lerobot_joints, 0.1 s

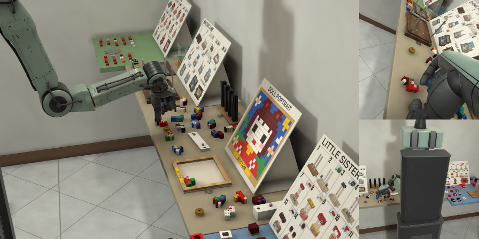R joints -11 9 93 31 -80 -57, 541 209 50, 1 1 -100, 36 93 1, 20, tips 23 29 129, 23 83 130, 8 52 89, -13 48 80. Torso joints 708. Base. Camera 364 -1698 940, 12 90 -43, 99 -15 -5
{"j1.pos": -11.3, "j2.pos": 8.7, "j3.pos": 93.0, "j4.pos": 31.2, "j5.pos": -80.4, "j6.pos": -56.9, "grip.pos": 17, "thumb_x.pos": 22.7, "thumb_y.pos": 28.5, "thumb_z.pos": 129.1, "index_x.pos": 23.0, "index_y.pos": 83.3, "index_z.pos": 130.3, "middle_x.pos": 8.0, "middle_y.pos": 52.0, "middle_z.pos": 89.4, "ring_x.pos": -13.5, "ring_y.pos": 48.3, "ring_z.pos": 79.5, "t1.pos": 708.0, "forward.pos": 0.0, "left.pos": 0.0, "turn_left.pos": 0.0}

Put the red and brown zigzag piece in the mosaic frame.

{"j1.pos": -12.9, "j2.pos": 14.3, "j3.pos": 85.0, "j4.pos": 35.5, "j5.pos": -85.3, "j6.pos": -68.3, "grip.pos": 18, "thumb_x.pos": 22.7, "thumb_y.pos": 28.5, "thumb_z.pos": 129.0, "index_x.pos": 23.0, "index_y.pos": 83.3, "index_z.pos": 130.2, "middle_x.pos": 8.0, "middle_y.pos": 52.0, "middle_z.pos": 89.5, "ring_x.pos": -13.4, "ring_y.pos": 48.3, "ring_z.pos": 78.8, "t1.pos": 708.0, "forward.pos": 0.0, "left.pos": 0.0, "turn_left.pos": 0.0}
